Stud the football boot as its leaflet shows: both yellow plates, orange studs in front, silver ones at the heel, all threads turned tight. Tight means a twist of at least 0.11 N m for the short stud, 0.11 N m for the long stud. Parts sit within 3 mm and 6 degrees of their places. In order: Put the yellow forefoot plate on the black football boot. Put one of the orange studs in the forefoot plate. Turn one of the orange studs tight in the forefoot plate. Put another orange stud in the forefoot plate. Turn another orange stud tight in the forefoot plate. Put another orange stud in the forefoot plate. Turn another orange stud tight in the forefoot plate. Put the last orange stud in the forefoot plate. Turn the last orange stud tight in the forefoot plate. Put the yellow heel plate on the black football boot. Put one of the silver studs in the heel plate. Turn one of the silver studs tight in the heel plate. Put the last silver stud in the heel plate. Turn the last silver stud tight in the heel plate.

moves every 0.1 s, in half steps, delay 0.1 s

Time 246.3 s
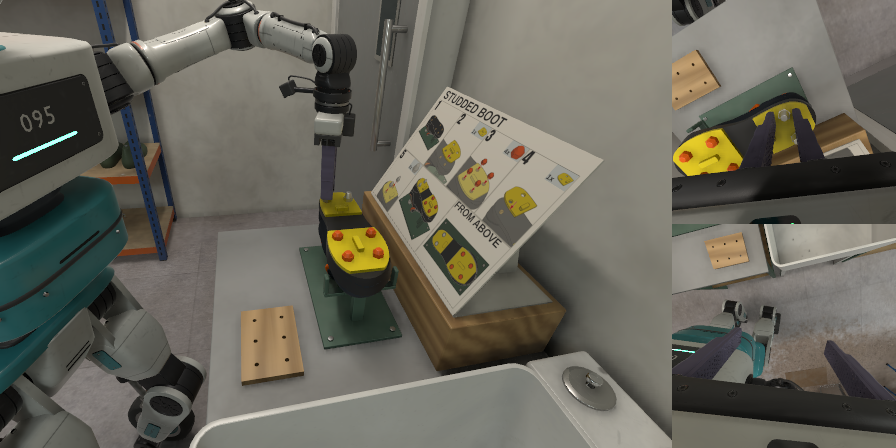C533 R426524298500600500489500401128e390491242 L500588417501600500497500600027e447517471

L500500500498392501500e498488497
L500500500500392500500
L500500500500392500500
L498500501500392500500e495486496
L500500500500392500500
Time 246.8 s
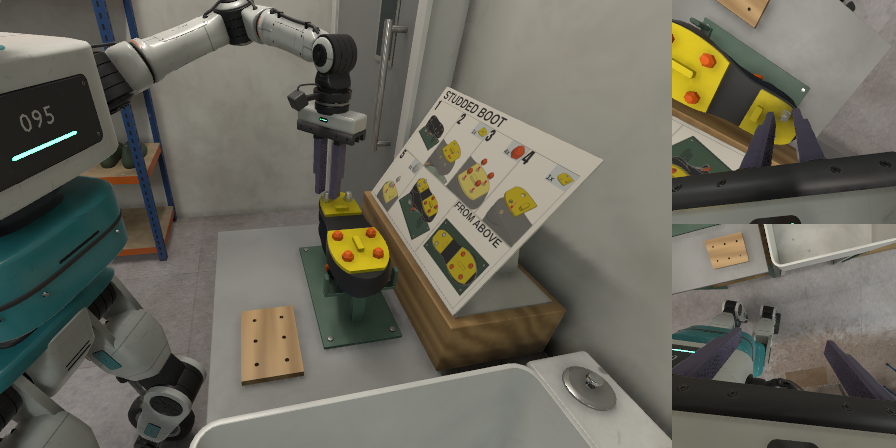C533 R426524298500600500489500401128e390491242 L500589417500600500412500548027e447514470

L502500499500398500500
L500510500500426500500e499492498
L498518501499456498473e499494498
L500514500499480498500e500502500
hold
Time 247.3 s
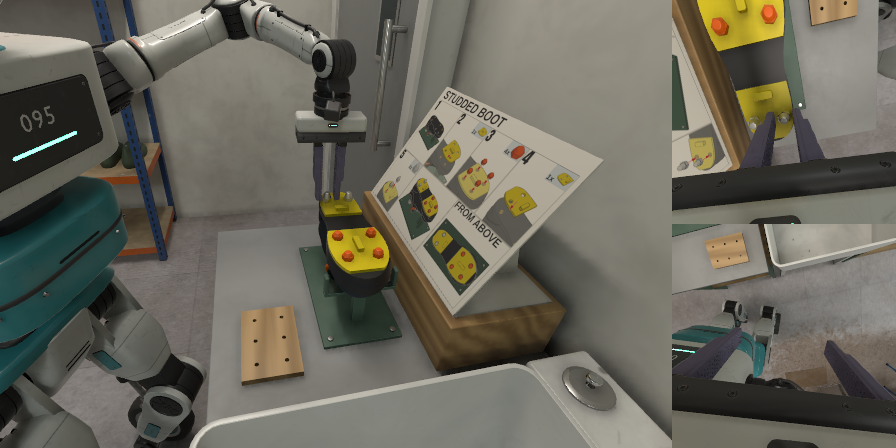C533 R426524298500600500489500401128e390491242 L499591418500600500402500480027e446511469

hold
hold
hold
hold
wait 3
L500500500500548500500
